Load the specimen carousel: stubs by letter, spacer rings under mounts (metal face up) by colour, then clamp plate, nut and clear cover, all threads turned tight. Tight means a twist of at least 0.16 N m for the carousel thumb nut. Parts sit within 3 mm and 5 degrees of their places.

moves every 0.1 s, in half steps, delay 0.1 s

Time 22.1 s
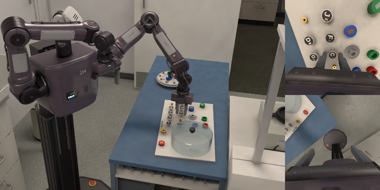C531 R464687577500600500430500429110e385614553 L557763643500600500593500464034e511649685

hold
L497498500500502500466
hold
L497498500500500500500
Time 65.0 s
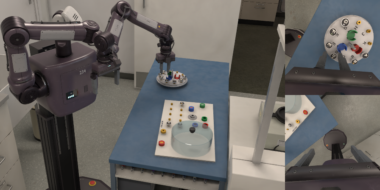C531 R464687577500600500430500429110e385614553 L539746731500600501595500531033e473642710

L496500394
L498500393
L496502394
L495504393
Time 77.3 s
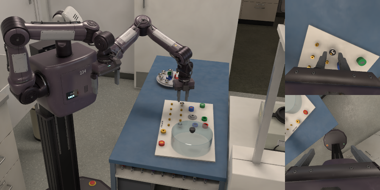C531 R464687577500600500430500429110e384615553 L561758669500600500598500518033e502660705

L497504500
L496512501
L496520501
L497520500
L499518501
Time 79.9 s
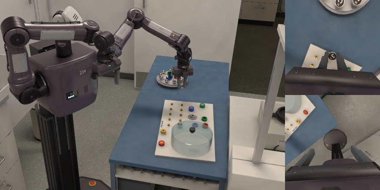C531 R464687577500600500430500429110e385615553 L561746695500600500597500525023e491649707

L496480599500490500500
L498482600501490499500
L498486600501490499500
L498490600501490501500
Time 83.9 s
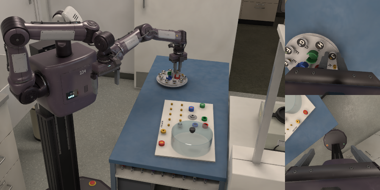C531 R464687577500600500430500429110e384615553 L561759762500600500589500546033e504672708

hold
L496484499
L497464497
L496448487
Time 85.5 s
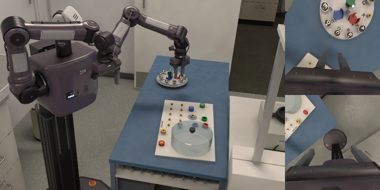C531 R464687577500600500430500429110e385614553 L558742704500600500588500547033e486649710

L492510398
L491510397
L491512397e532510487
L491514397e538504478
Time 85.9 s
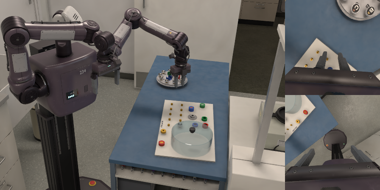C531 R464687577500600500430500429110e385614553 L557744684500600500588500547033e489652710

L489514398e543514478
L489514398e546512472
L491516400e550514468
L491518400e553512459
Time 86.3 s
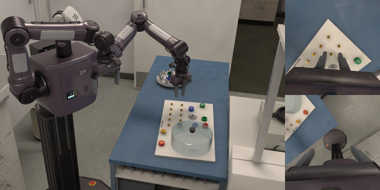C531 R464687577500600500430500429110e385614553 L555748659500600500588500547033e500654703

L491518397e554516455
L491518397e554518449
L491518400e551506438
L492518404
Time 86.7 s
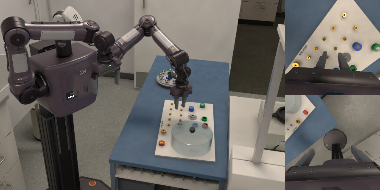C531 R464687577500600500430500429110e384615553 L554752639500600500588500547033e509656695

L492518407
L491518422
L493514444
L495506468
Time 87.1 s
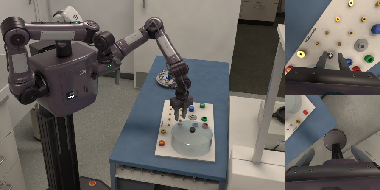C531 R464687577500600500430500429110e384614553 L553757621500600500588500547033e518654679

L497500489
L499498499
hold
hold
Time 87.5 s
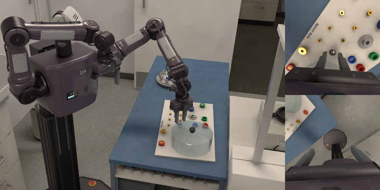C531 R464687578500600500430500429110e385614553 L553758618500600500589500547033e519654676

hold
hold
hold
hold
L499504501
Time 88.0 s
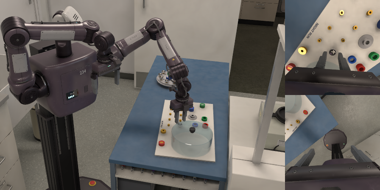C531 R464687577500600500430500429110e385614553 L553758618500600500589500546033e519654676

L497512500
L497518500
L497520500
L497520500
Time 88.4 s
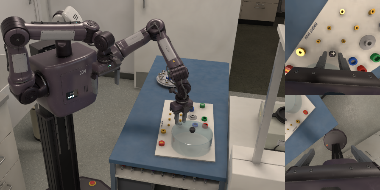C531 R464687577500600500430500429110e385614553 L553762618500600500589500546033e520655675

L497514500
L497506500
L497500500
hold
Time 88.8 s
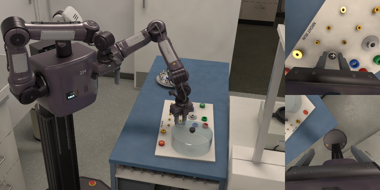C531 R464687577500600500430500429110e385614553 L553764618500600500589500547033e521656674

L496498501500498500467
hold
L497498500500500500500
hold
hold
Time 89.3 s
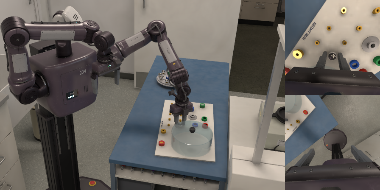C531 R464687577500600500430500429110e385614553 L553764618500600500588500547032e521656674

hold
hold
hold
L499476501
L497456506
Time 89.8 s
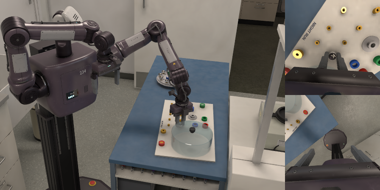C531 R464687577500600500430500429110e385614553 L553764618500600500588500547023e520655675

L501450525
L502452549
L509456575500498500500
L510466593500496500500e466510567
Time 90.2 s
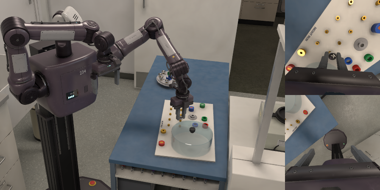C531 R464687577500600500430500429110e385614553 L554753625500600499588500547023e515655686

L509476600503496500500e460494556
L509480603503496500500e457486548
L511484604501496499500e457486542
L509488606501496499500e455484535
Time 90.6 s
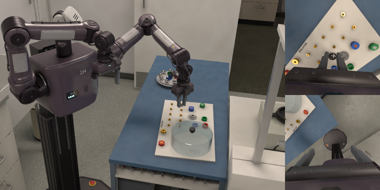C531 R464687578500600500430500429110e385614553 L557749645500600499587500550023e508654696

L509490606503496500500e459480525
L509492606501496501500e466480518
L511496604500496500500e471482513
L511498604501496499500
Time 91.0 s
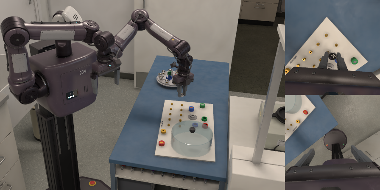C531 R464687577500600500430500429110e385614553 L560747671500600500585501552023e496649703

L511498604501496499500
L511498604500496500500
L509500603500496500500
L512500603501496499500
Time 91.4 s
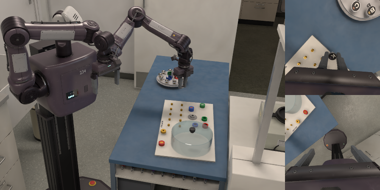C531 R464687577500600500430500429110e385614553 L562747694500600499584501555023e493648705

L512502603501496499500
L509504603
L509504603500496500500
L509506603
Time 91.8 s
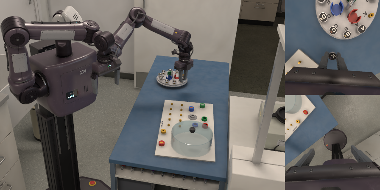C531 R464687577500600500430500429110e385614553 L565748714500600500582500557023e494649705

L509510603501496499500
L509512603501496499500
L510512596501496499500
L507514585503496500500
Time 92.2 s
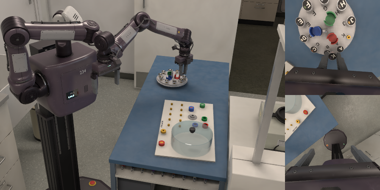C531 R464687577500600500430500429110e384614553 L568751740500600499580501559023e502659704

L506516564501496499500
L502516541
L498508520
hold
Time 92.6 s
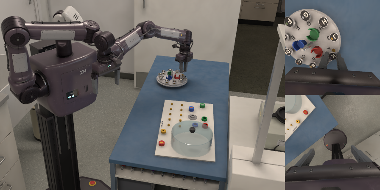C531 R464687577500600500430500429110e384614553 L570755753500600500579500561023e507667703

hold
hold
hold
hold
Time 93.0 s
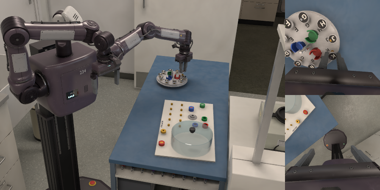C531 R464687577500600500430500429110e384614553 L570754753500600500579500561023e507667703

L496500499
hold
L497498497
hold
L496498499
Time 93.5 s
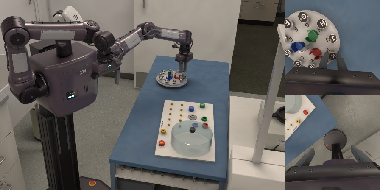C531 R464687577500600500430500429110e384614553 L570755753500600500579500561023e507667703

hold
L494500500
L494504500
L494510500
L494514500
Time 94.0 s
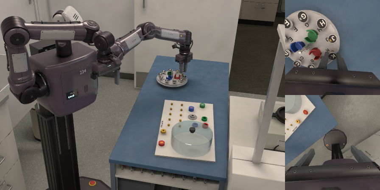C531 R464687577500600500430500429110e384614553 L570755753500600500579500561023e507667704

L496514499
L496510499
L496506499
hold
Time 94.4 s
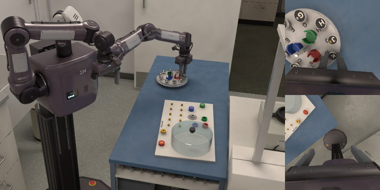C531 R464687577500600500430500429110e384614553 L570759753500600500579500561023e507669704

hold
hold
L496500499500500500510
hold
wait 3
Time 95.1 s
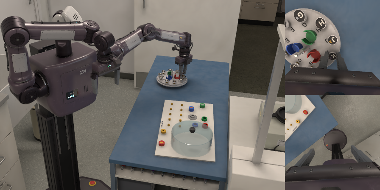C531 R464687577500600500430500429110e385614553 L570759753500600500579500561028e507669704

hold
L496488499500500500506
L496470499
L497460486
